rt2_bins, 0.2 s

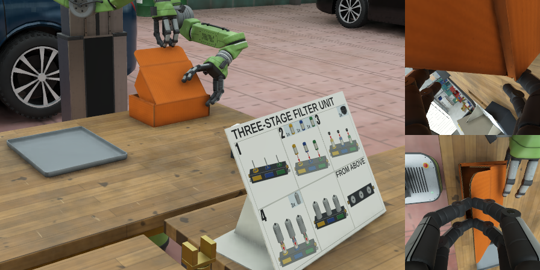R 393 45 244, 22 0 -98, 98 0 22, 0, tips 18 -5 145, 18 5 145, -18 5 145, -18 -5 145. L 555 72 105, 20 -80 -56, 37 59 -71, 104, tips 18 61 146, 18 -60 147, -18 -60 147, -18 60 147. Base. Camera 2053 -1068 602, -75 58 -33, 60 80 3

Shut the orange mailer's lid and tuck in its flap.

0 111 128 106 129 124 128 255 128 130 127 128 126 127 128 127 127 128 130 127 125 128 127 130 117 120 46 128 128 128 128 128 127 128 128 128 128 128 128 128 128 128
